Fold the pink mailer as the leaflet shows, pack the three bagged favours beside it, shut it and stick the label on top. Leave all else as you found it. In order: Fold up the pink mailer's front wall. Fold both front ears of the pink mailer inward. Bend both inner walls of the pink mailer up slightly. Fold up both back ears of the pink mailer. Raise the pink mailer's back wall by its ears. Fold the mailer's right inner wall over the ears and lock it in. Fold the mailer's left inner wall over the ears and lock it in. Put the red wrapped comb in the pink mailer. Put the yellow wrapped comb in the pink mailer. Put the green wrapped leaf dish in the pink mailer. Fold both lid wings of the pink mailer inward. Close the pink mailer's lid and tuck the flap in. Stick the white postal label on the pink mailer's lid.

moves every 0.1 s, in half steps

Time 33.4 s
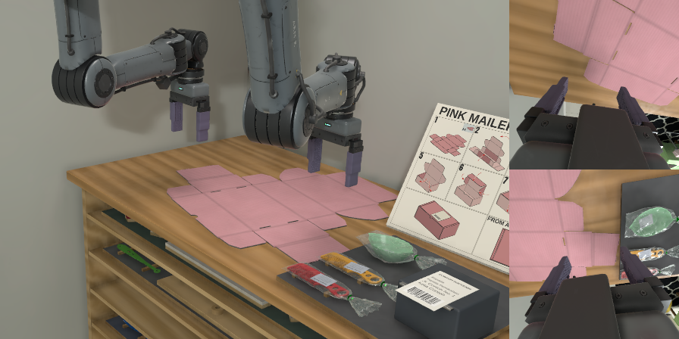C519 R545619575500600500565500424094e512564491 L465618640500600500566500424094e423569560

hold
R500494500 L500494500
R500482500e500482500 L500482500e500482500
R500466500e500464500 L500466500e500464500
R500454500e500456500 L502454501e500456500
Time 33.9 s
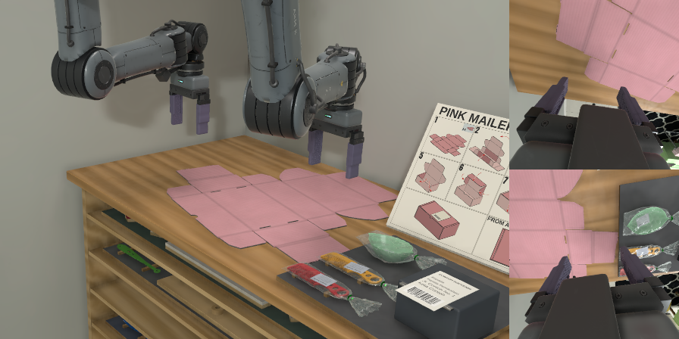C519 R546613575500600500565500424094e512560491 L465612640500600500566500424094e423565560

R500450500e500458500 L500450500e500458500
R500452500e500458500 L500452500e500458500
R500460500e500458500 L500460500e500458500
R500474500e502458501 L500472500e500458500
R500490500
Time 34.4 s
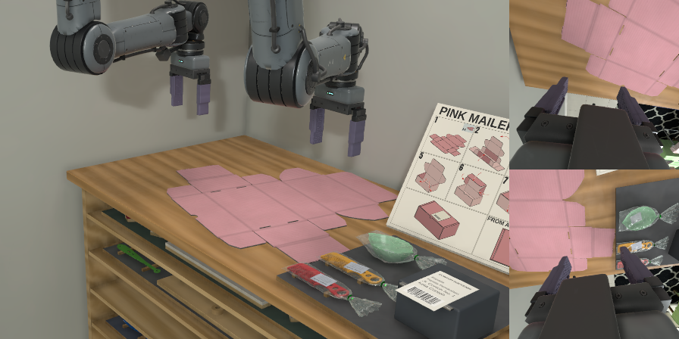C519 R545603575500600500565500424094e512548491 L465601640500600500566500424094e423553560

hold
hold
hold
hold
B501501500
B506507500
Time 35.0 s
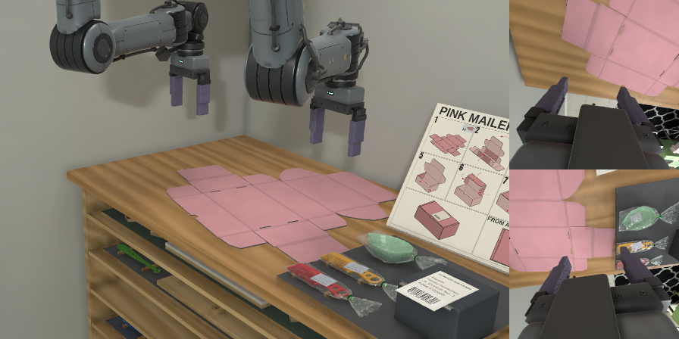C519 R545603575500600500565500424094e512548491 L465602640500600500566500424094e423553560

B515518500
B525529500
B532537501
B536541501
B537542501
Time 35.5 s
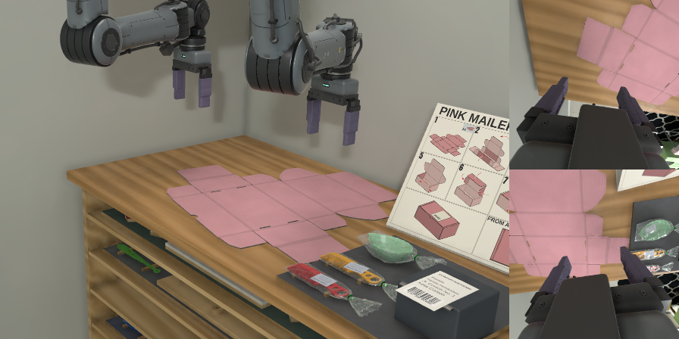C519 R545603597500600500565500424094e512548513 L465602662500600500566500425094e423553582

B534539500
B528533500
B520523500
B510512500
hold
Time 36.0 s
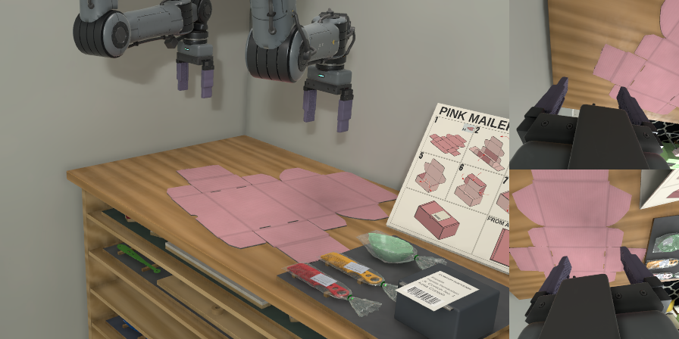C519 R545603618500600500566500424094e512548534 L465601683500600500566500425094e423553603

hold
hold
hold
hold
hold
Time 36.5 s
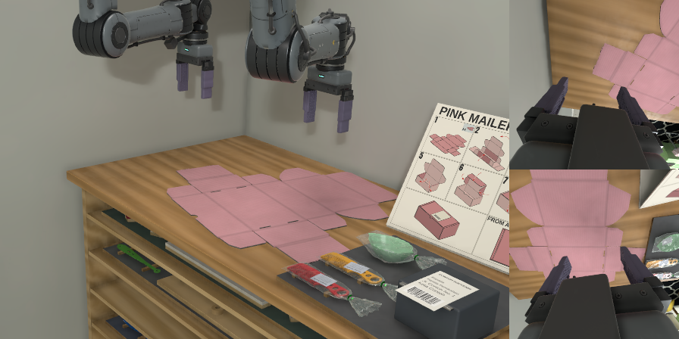C519 R545603617500600500565500424094e512548533 L465602682500600500566500425094e423553602

R461526485501474498500 L529518464501506498485
R421550472501448498500 L557536429501512496471
R406562459499442498500 L565546410499514496500
R408558466499442498500 L567542417500514494460
R411556469501440498500 L568540421500512494500
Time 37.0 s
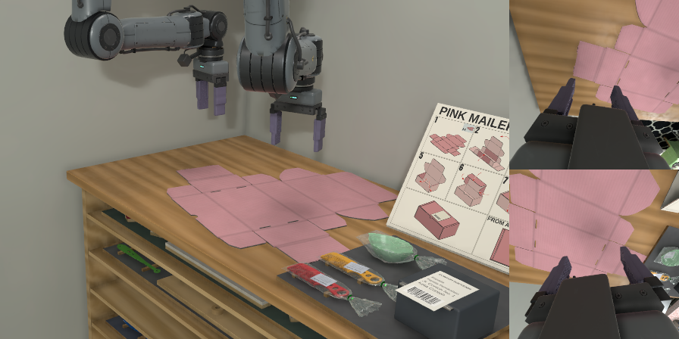C519 R526615610502600500591498458094e508551523 L479610666503600500558498418061e420553595

R410558466501440498500 L567542417500512494474
R408558466499442498500 L567542417502514494500
R407556468501442498500 L567540417502514494485
R409556468501440498500 L566540419500514494500
R410558466499440498500 L567540417500514494486
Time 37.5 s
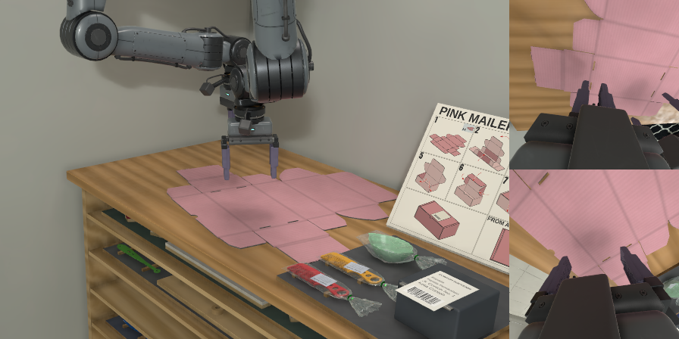C519 R501631600505600502599495514094e512552515 L498622643508600500547496412021e419553593

R410558466499442498500 L566540421500514494500
R415554470500446500500 L558536427499512496500
R447532481500466500500 L536520454e511500511
L512506487501502498500e496502522
R499498504 L501500504e490502528
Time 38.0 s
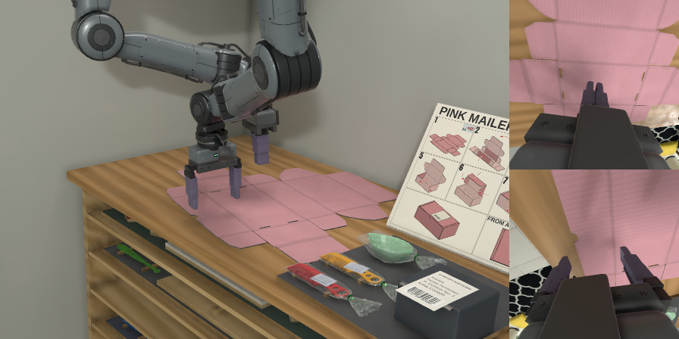C519 R484642594506600503586493550094e515551518 L510630628511599500539495408005e421553597

Le491500531
Le493498531
L498500499498500499495e498498531
R499500502 L507508491493506496500e506500514
L519518476488512492500
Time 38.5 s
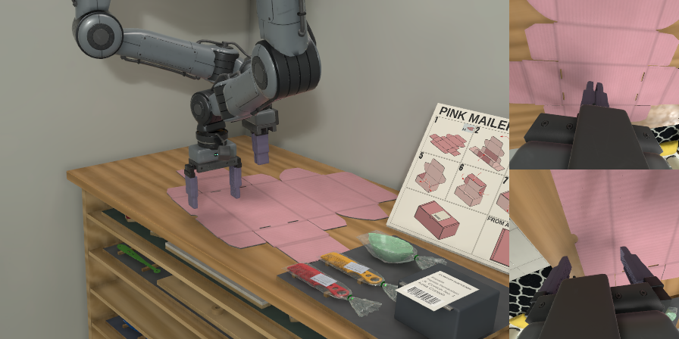C519 R484642594506600503586494550094e515551518 L510630628512599499538494408005e421553604

L526524468480516490500
L525526470475518487500
L522528475473518486500
L516526480471520486500e551494512
L513522483471520486500
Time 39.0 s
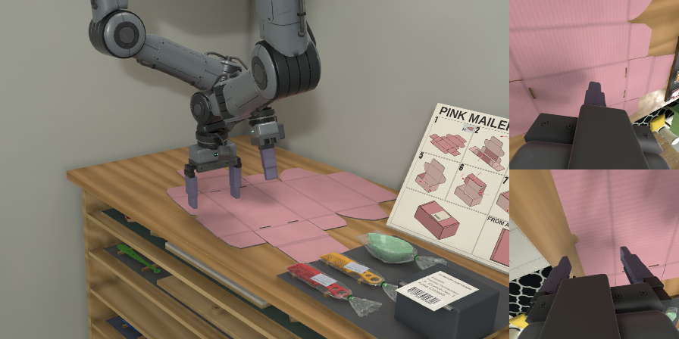C519 R484642594506600503587494550094e515551518 L517638620522593472519468407000e432552602

L513520485472518488500
L510512488480512490500
L504504495
L498502499498502499500
hold
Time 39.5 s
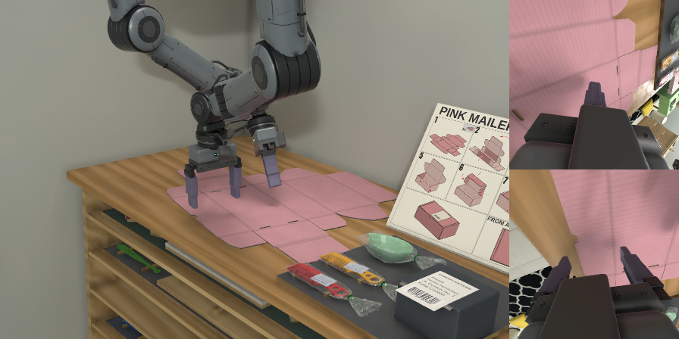C519 R484642594506600503587494550094e515551518 L518640617525586457508454412000e440550607

hold
hold
R501516502 L500536500
R503532505 L499570502
R503536505 L495566503
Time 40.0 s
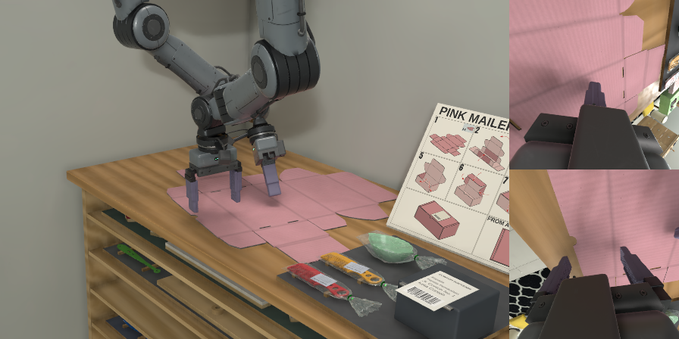C519 R485646595506600503587494550094e515551520 L518648617525586456507453412000e443549612

R501534502 L494544500
R502526501 L495526496
R503518497
R502512499
R503508503
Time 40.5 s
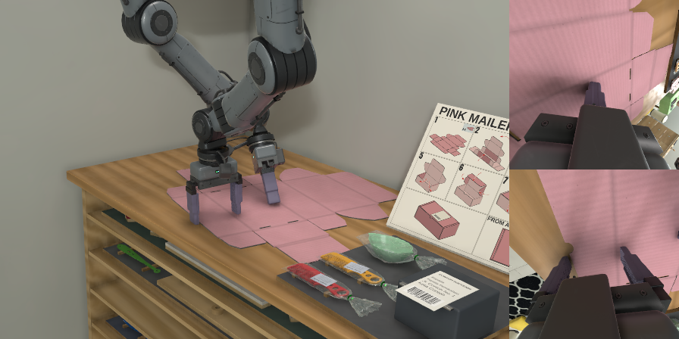C519 R485652595506600503586494550094e513550524 L518651618525586455507452412000e446547615

R514504508 L490524493
R525502513 L486524492
R527498514
R522490510
R522482510503502497500
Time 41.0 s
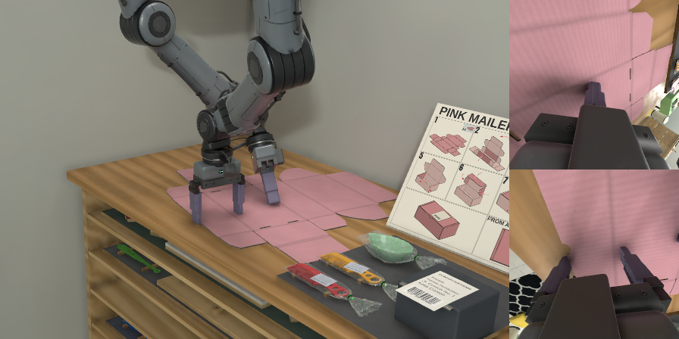C519 R486652596503600502586496551094e513550524 L518651618526586456506453412000e445548614

R522478510
R526474511500502500500
R527470514499502502500
R533468515499502502500
R533470517499502502500
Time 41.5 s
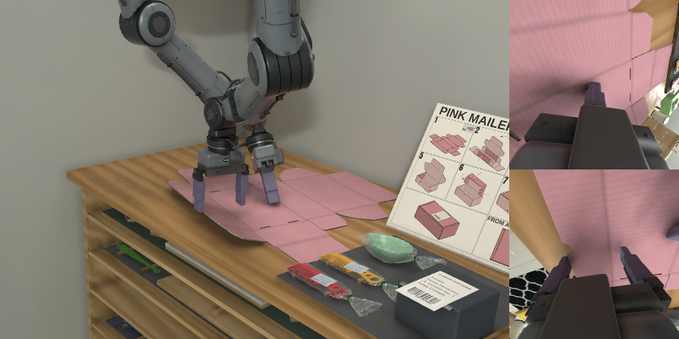C519 R487645596498600499586503550094e513551522 L518651618526586456506453412000e445548614

R525486513501502496500
R513502506505502491500
R495514496508502488500 L490524493
R482520489508502486500 L493524496
R482528491509500484500
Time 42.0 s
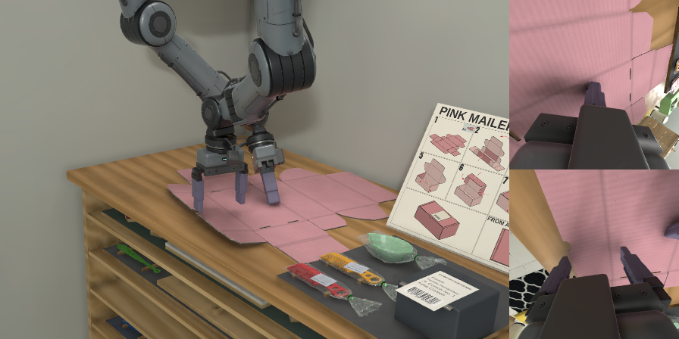C519 R486646596502600501587498549094e514551521 L518651618525586455507452412000e445548614

R490536491509500482500
R508520502512500480500
R520496510511500484500
R523478508510498494500
R525466507512500503500
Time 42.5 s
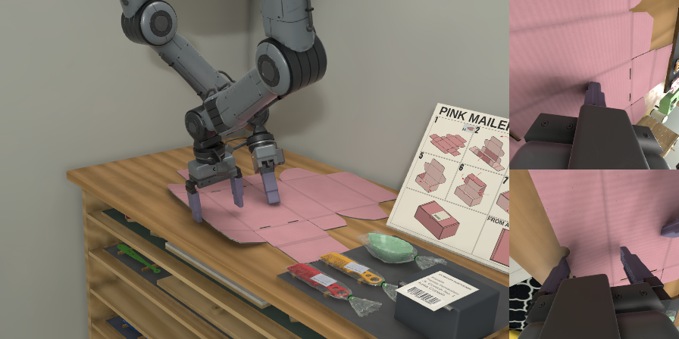C519 R487649596514598511585482549094e518550522 L518651618525586455507452412000e446548615

R536460506514500510500
R547458503515500513500e549492449
R558462500514508516500e544492446
R568468494512518518500
R580476489510530515500
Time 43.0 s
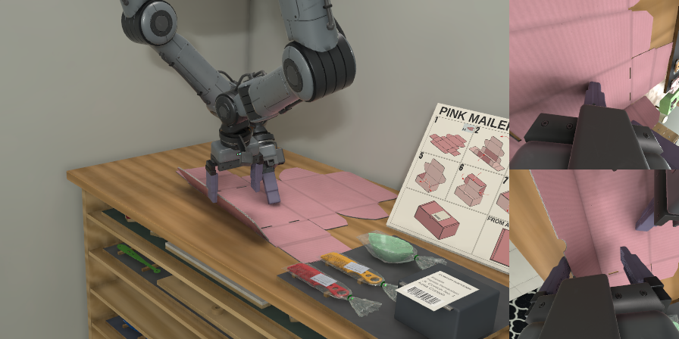C519 R497638597499597523590491542094e528549508 L518651618525586455507452412000e446548615

R588484489509540513500
R586498491506550510500
R582512490504556507500
R574526489502556507500
R561538488498554506500
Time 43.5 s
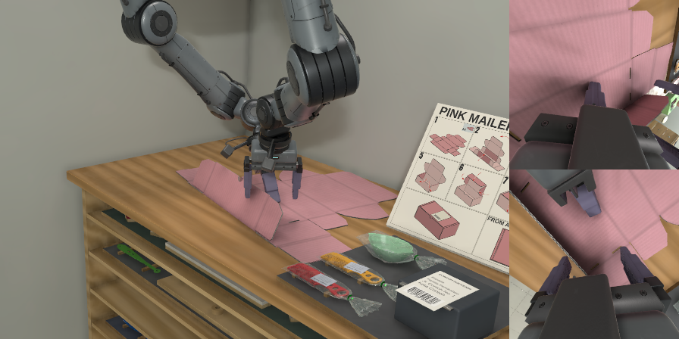C519 R517639595501596529600500497094e527548499 L518651618525586455507452412000e446548615

R546540490496542505500
R533538495497528503500
R528536495498516499500
R528534497
R526528495
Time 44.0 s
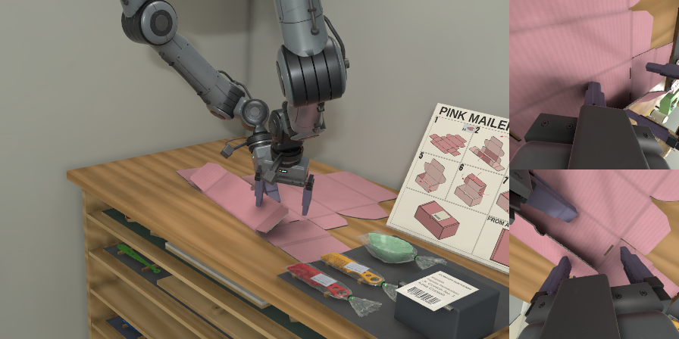C519 R522645595500596529597507477094e524550500 L518651618525586455507452412000e446547615

R522522494
R515502490492508492500
R504480485490506493500 L490518497503496503500
R484464489487504494500 L479488517500476515500e466512488
R460458495486504498500 L466452538497454526500e448518471
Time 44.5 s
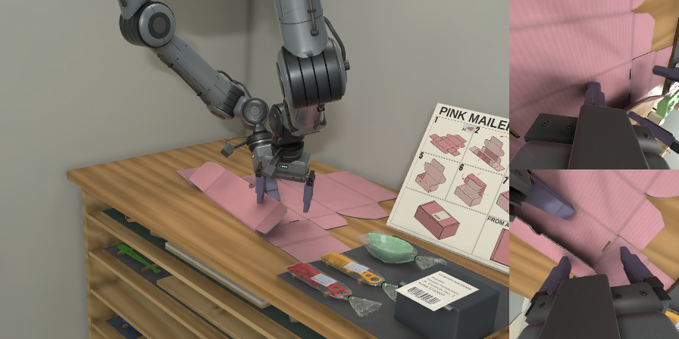C519 R522641593501597525597505475094e523550499 L518650619525587457516452414000e443549614

R445462489486508504500 L461426551496446530500
R453472468484512506500 L466420549494442528510
R462476456482518505500 L464434540495442526506
R462472456482528503500 L455450535495440526509
R469466462481550503500 L444466528498436520500
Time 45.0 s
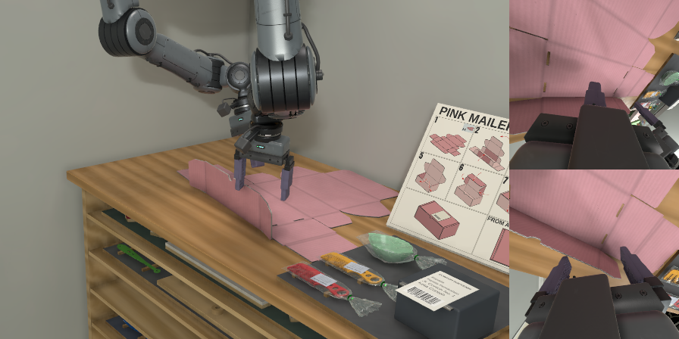C519 R510633586499599512593505463094e512552494 L508633630523590464564458435000e437552598

R479464471481574503492 L438478522501434517515
R483472479491588504500 L433488517502434515500e447498437
R490482483501594502483 L436492515503434513517e430498453
R495490480506594500500 L437496509503434511500e427496457
R494496478506594500485 L437498511503434511506
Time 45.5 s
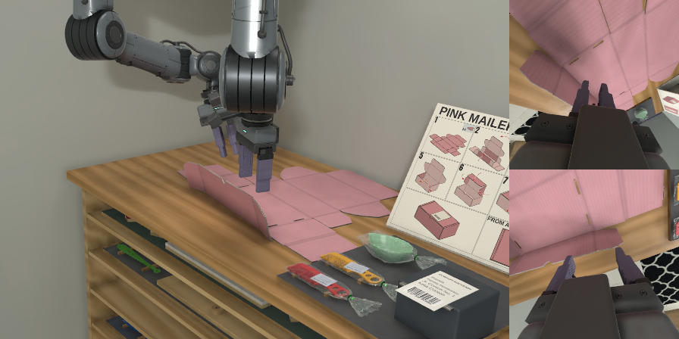C519 R505625579501600504533504406077e502551488 L489628635528595483595471493021e422551582

R497500474508594500500 L437496511503434513500
R499502475508594500490 L437496511504434514506
R501504475508592500500e500492477 L435496511504436514500
R500504477509592498491e500494484 L433496510503436511507
R502504478509594498500e490498493 L435496511503434511500
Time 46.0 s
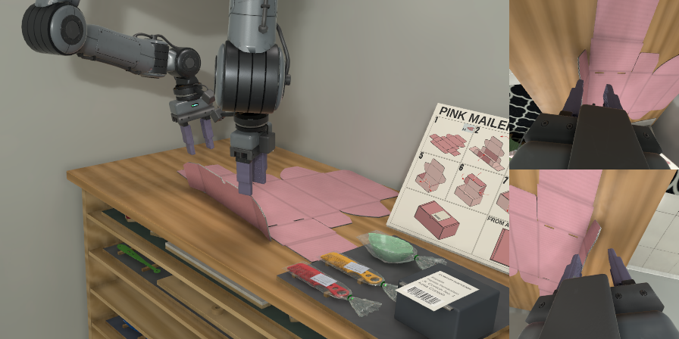C519 R505625572507599509446511417049e500549480 L471626638521598501584482552040e406547571

R498506479508594500491e478498498 L437498509503440511500
R500504479508594500500e470498504 L463498506502464509500
R502504480506588500500e462500508 L489500503501488504500
R502504486504554499500 L500500500502498501500
hold
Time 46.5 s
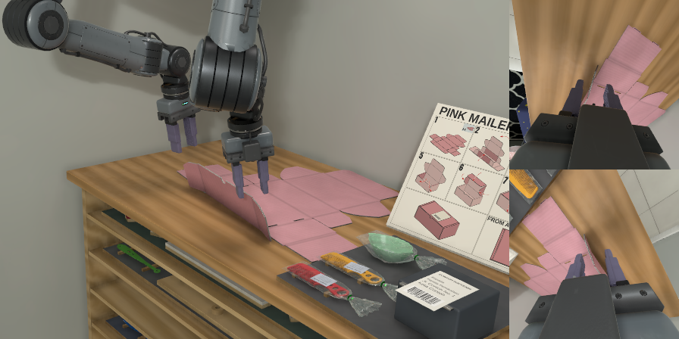C519 R504626566513599508403515480040e491548481 L463626639514599508566485574040e399544570

L500502500
hold
hold
hold
R515514504503484488500 L504518501507506490497
